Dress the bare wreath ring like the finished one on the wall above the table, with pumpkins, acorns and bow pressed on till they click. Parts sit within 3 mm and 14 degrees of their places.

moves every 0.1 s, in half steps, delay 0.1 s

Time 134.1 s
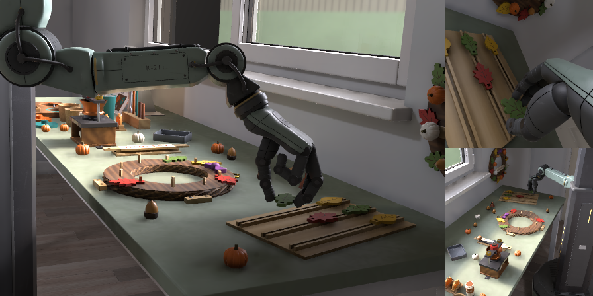C512 R537575515500600499599500485035t519529648i531583650m508583650r487551568e420518511

R453502537502440500500
R453502537502440500500
R451502539502440502500
R451502539502438502500
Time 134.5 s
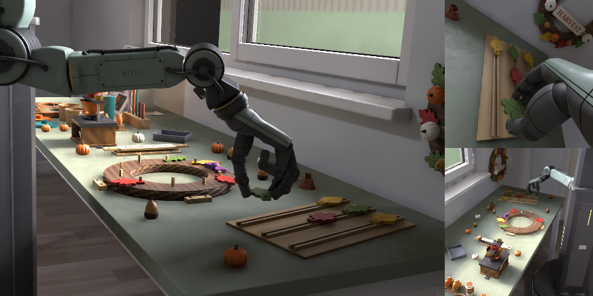C512 R526575524500600499595500530035t519529648i531583650m509583649r487551568e413518511

R447502541502434502500
R447500543502432500500
R445500543502430500500
R445502543500430502500
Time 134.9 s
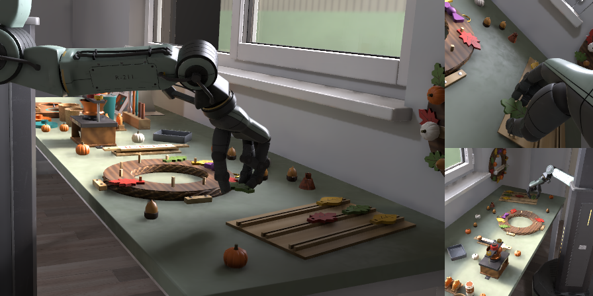C512 R515575533501600499568500574035t519529648i531583650m509583649r487551568e411518511

R447502543500430502500
R447502545502430502500
R445502545502432502500
R443500543502432504500
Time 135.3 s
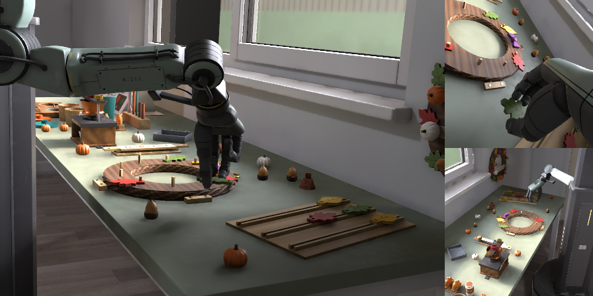C512 R503576543501600499521501598035t519529648i531583650m509583649r487551568e414518511

R445500543500430504500
R447500545500430502500
R445502543502430502500
R445502543502432502500
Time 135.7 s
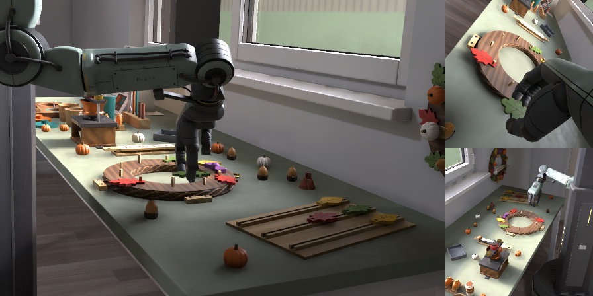C512 R490576552501600499468501595035t519529648i531583650m509583649r487551568e420518511

R445502543500432504500
R449502539500438504500
R461504533502450502500
R473506521502466502500
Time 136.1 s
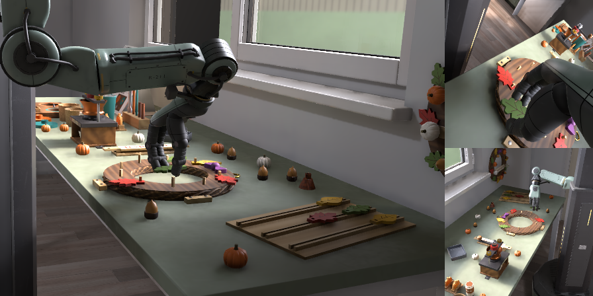C512 R480576561501600500430501571035t519529648i531583650m509583649r487551568e424518513

R488502508
hold
R500500500500500502500
hold
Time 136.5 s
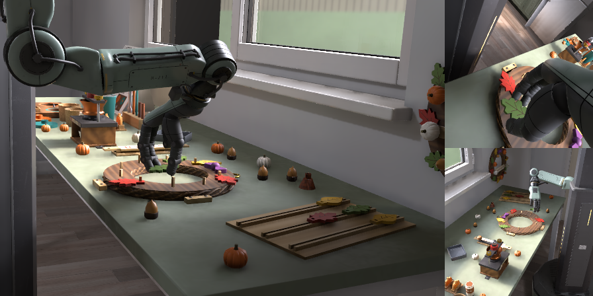C512 R478576562500600500425500566035t519529648i531583650m509583649r487551568e425518513

R500506500
R500514498
R500518498
R502516500500498500500
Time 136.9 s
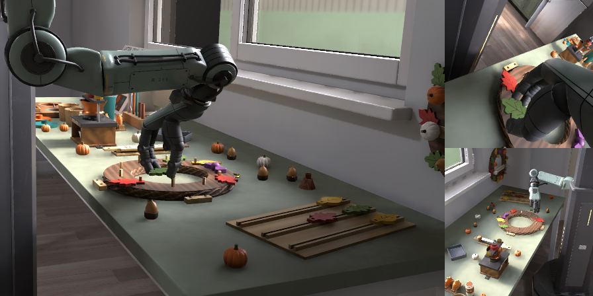C512 R478579562500600500425500566035t519529648i531583650m509583649r487551568e426518513

R500512500
R500510500
R500510500
R500508500
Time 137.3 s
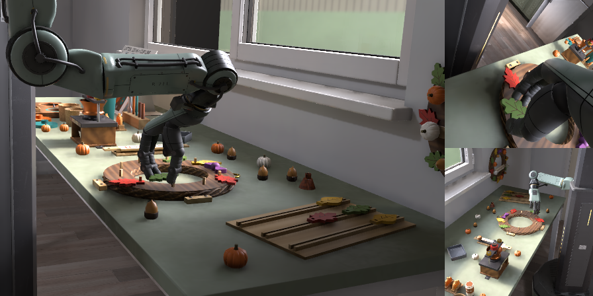C512 R478582562499600500424500565035t519529648i531583650m509583649r487551568e426518514

R500506500
R500504500
hold
hold
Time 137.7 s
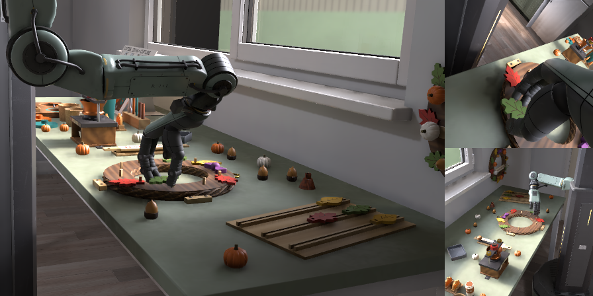C512 R479583562500600500424500565035t519529648i531583650m509583649r487551568e426518514

R500506500t501511498i499495499m499494498
R500512500t500504499i500498499m500498499
R500512500t500501500i500499500m500499500
R500510500t500501500
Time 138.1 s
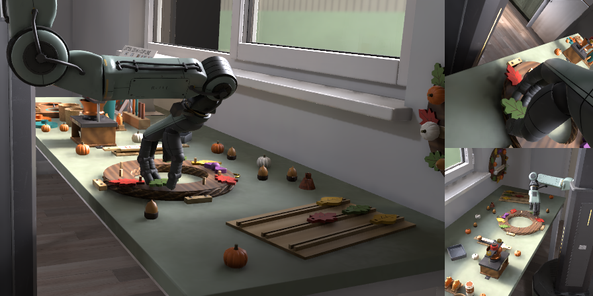C512 R478585562499600500424500565037t519528648i531584650m508584649r487551568e426518514

Ri500499500m500499500
hold
hold
Rt500498500i500504500m500503500
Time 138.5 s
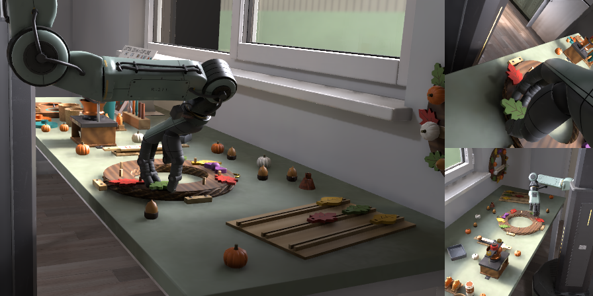C512 R479585562500600500424500565038t519527649i531583650m508584650r487551568e426518514

Rt500497500i500506500m500505500
Rt500496499m500505499
Rt500498500i500502500m500502500r500499503
Rr500498507
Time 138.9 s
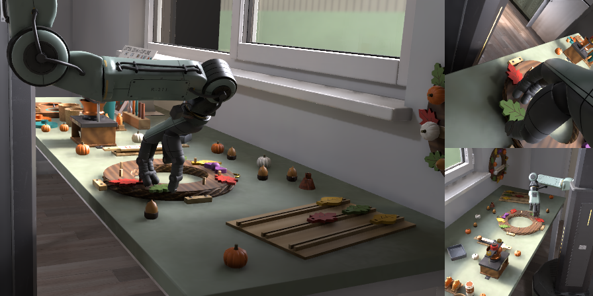C512 R478585562500600500424500565046t519524648i531589650m508589649r487551568e426518514

Ri499499500r500497508
Rr500498507
Rr500499505
hold
